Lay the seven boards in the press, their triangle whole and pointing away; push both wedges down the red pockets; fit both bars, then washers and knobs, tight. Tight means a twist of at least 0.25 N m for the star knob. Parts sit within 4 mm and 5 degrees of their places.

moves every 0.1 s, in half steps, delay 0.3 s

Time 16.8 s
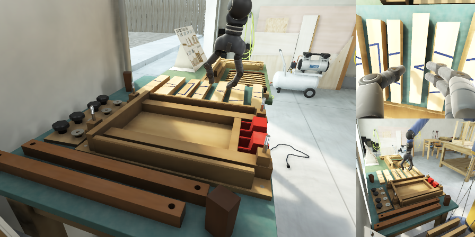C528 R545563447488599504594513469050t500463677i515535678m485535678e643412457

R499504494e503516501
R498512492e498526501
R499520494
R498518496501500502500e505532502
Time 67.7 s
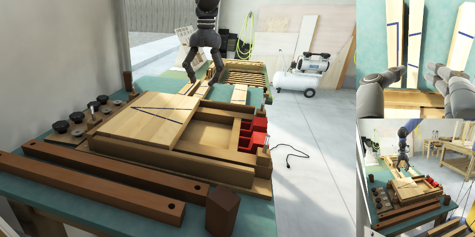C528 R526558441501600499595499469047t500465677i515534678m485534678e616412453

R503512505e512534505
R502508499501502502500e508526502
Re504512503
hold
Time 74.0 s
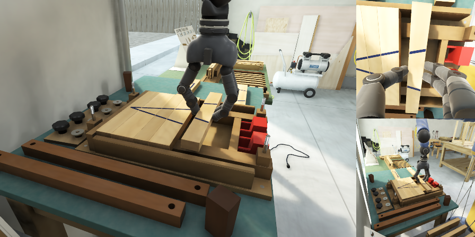C528 R520556365500600500595500469032t500472676i515527677m485527677e582420440

hold
R501500497499498498500
R501506497
R502514499499498498500
R502516499
R501512497
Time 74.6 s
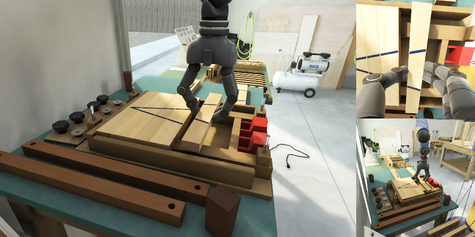C528 R521556365501600500595499470032t500472676i515527677m485527677e582421440

R500510496
hold
R501500497
hold
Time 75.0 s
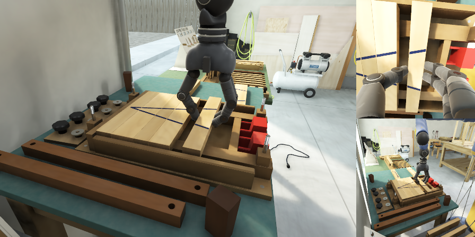C528 R521560365502600499596498470032t500472676i515527677m485527677e582423439

hold
R501498497t500510497i500491498m500492498
Rt500501500i500499500m500499500
Rt500499500i500501500m500501500
Rt500498500i500502500m500502500
hold
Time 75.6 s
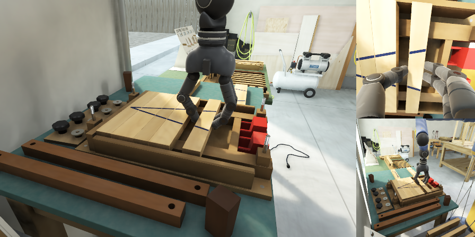C528 R521561365501600499596498470034t500471676i515528678m485527678e582424439

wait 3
R503490496504500512500
R504476495513504532500
R496472497513504536500e542496523
R480484504506502519500e518498508
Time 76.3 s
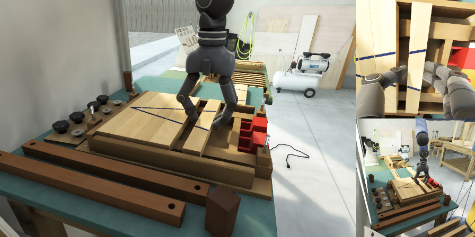C528 R521561365500600500596500470038t500469676i515530678m485529678e582424439

R465494510e497496499
R462500509
R473498505
R489496501
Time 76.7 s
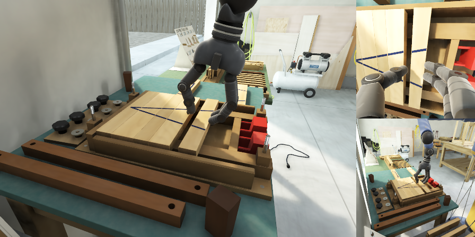C528 R519557366482598506593519469038t500469676i515530678m485530678e587423442

Ri500498499m500497499
Ri500496499
R498498496501500502500i500496499m500495499
Ri500496499m500495499
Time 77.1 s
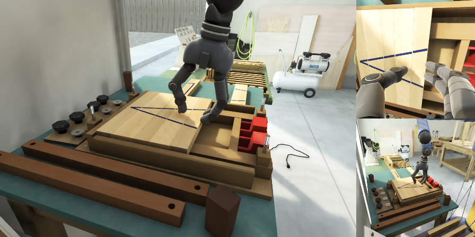C528 R513557368483598506593518469041t500469676i515533678m485532678e585422441

Ri500495499
R503498496t500491500i500505500m500505500
R509496495t500489500i500509500m500508500
R511492494499500498500i500511500m500511500
R506486494499500494500i500506500m500507500
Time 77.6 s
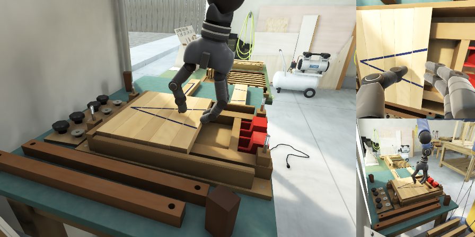C528 R513557368482598506593519469040t500469676i515532678m485531677e585423441

R504478500497500490500t500498500
R507474508494500485500t500499501
R516474521495500482500m500500501
R526478536495500482500
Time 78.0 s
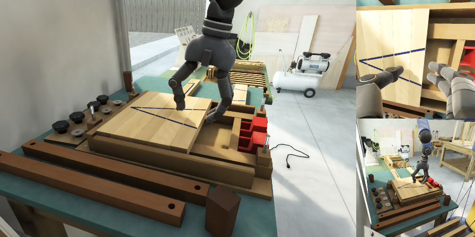C528 R515555367485599505594516469060t500459676i515541678m485541677e585422441

R538484554495500487500
R551494573497500490500e572490532
R563504587e590492536
R569510594e604498537
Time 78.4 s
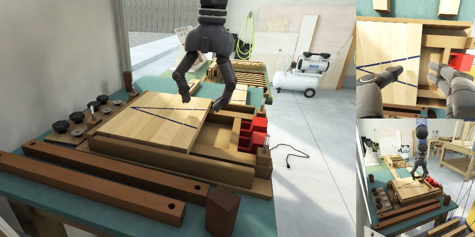C528 R518551372496600501595504469061t500458677i515541678m485542678e588417443

R573512597e608502532
R572512600e614504530
R572514600e613510523
R573514601e607504517
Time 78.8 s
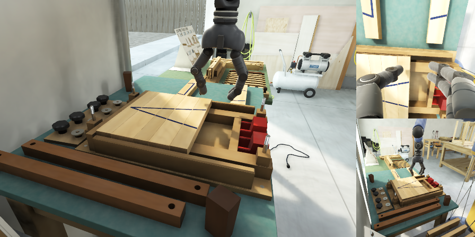C528 R533552394500600500595500469061t500458677i515541678m485541678e608415450

R571516593e601508511
R564512588e592508507
R558518573e577516504
R544516560e563524502
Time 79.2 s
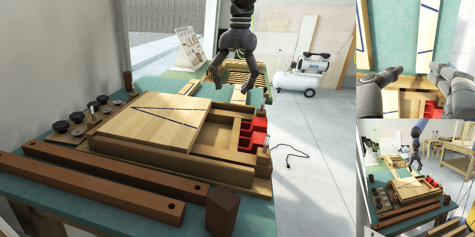C528 R549556417500600499595500469061t500458677i515541678m485541678e633416456

R532520542
R520518525e526526497
R509514513
R504510503
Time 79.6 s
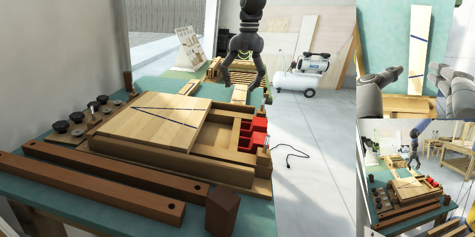C528 R560560433500600499595500469061t500458677i515541678m485541678e651419457

R501504497
hold
hold
hold
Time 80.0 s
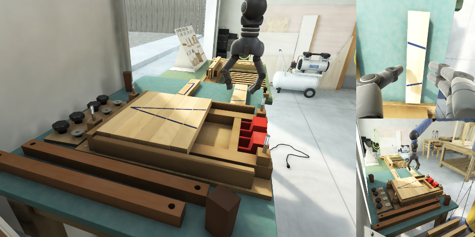C528 R562564436500600500595500469061t500458677i515541678m485541678e654422457

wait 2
R500504496502502499500
R500512496
R500518496
R501522497
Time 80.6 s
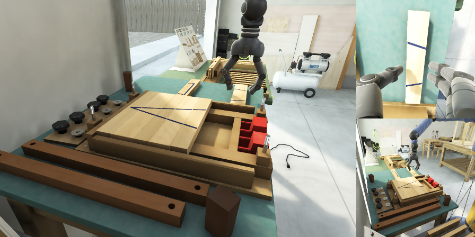C528 R562564436500600500595500468061t500458677i515541678m485541678e654422457

R501520497
R501516497
R501506497
hold
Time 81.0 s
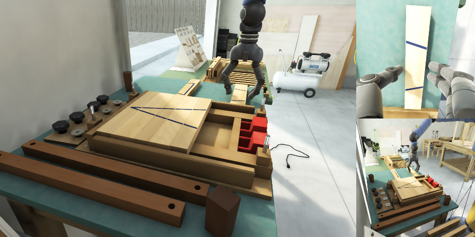C528 R562569436501600500595499468061t500458677i515541678m485541678e652424457

hold
hold
Rt500505500i500496501m500495500
Rt500512500i500489501m500488500
R499498498t500512500i500488501m500487500
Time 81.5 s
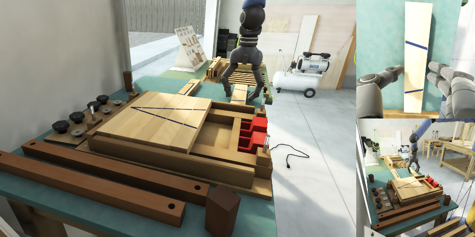C528 R562571436501600500595500468061t500458677i515541678m485541678e651426457

Rt500502499i500500499m500499499
R501498497t500508497i500495498m500494498
Rt500517494i500489496m500488496
Rt500521493i500485496m500484496
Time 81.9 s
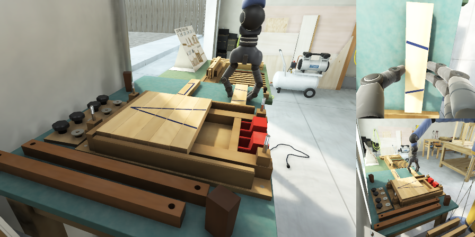C528 R562571436501600500595500468048t500465678i515535679m485535679e651426457

Rm500484496
Rt500522493i500483496m500481495
hold
R501494497
R501482497
R501466497
R501446497
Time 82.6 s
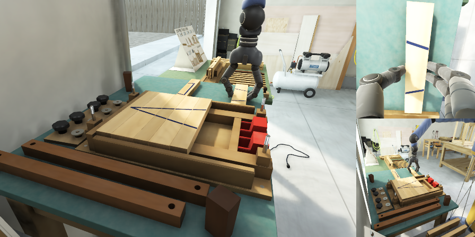C528 R562571436501600500595500468046t500466676i515535678m485535678e651426457

R500428496500502500500e516468500
R496418488500510500500
R492418481500520500500
R487432468499534498500
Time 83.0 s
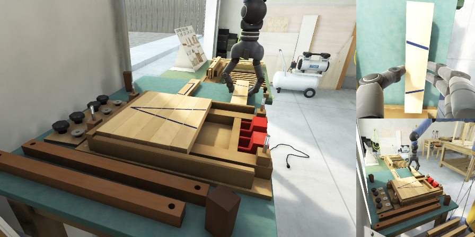C528 R562565436500600501595500468046t500466676i515535678m485535678e654423457

R483448457499548498500e482484501
R477466444499562498500e471494502
R474478439500572500500e464500501
R475486436500574500500e460502501
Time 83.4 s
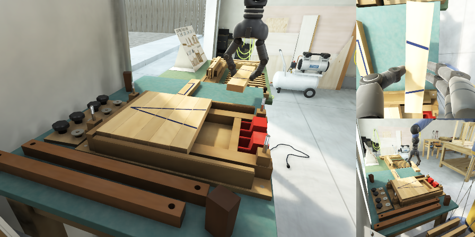C528 R561548432500600500588500453046t500466676i515535678m485535678e657417457

R474488435498574501500
R476492435498574501500
R477492437500572500500
R475490436500572500500
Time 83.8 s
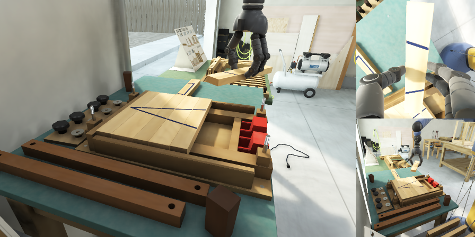C528 R555543420500600501553501415046t500466676i515535678m485535678e648416457

R472490436498574501500
R475492436498574501500e450500495
R476490438500572500500e444496494
R475488436500574500500e446506493
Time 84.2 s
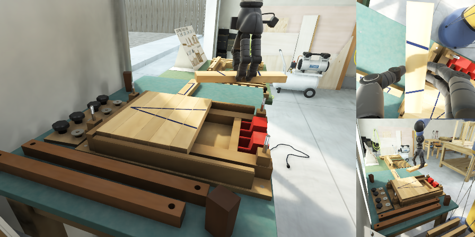C528 R550542406500600501499501400046t500466676i515535678m485535678e637418456

R476490435497574499500e448510492
R475492436497574499500e444510489
R475492436500572500500e446512488
R476492434500574500500e445510487
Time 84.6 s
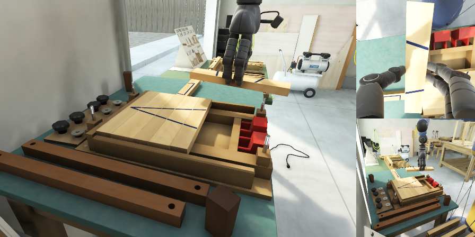C528 R545541394500600501451501413046t500466676i515535678m485535678e624419455

R474490435498576501500e446508484
R474494435498574501500e438492481
R476504435498572501500
R478516446498564501500
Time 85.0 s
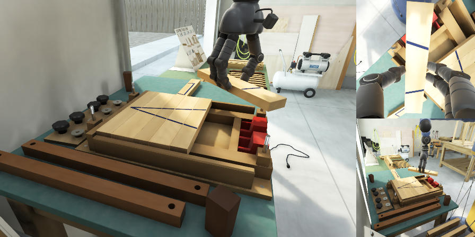C528 R539540378501600500408501460046t500466676i515535678m485535678e610421451

R485534460500548500500
R492546473500532500500e453478480
R495550482498518501500
R495540491498508501500
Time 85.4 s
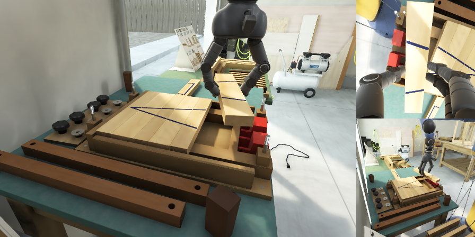C528 R533542365500600500401500514046t500466676i515535678m485535678e596423446

R503532496
R501518497501500502500
R501506497
hold
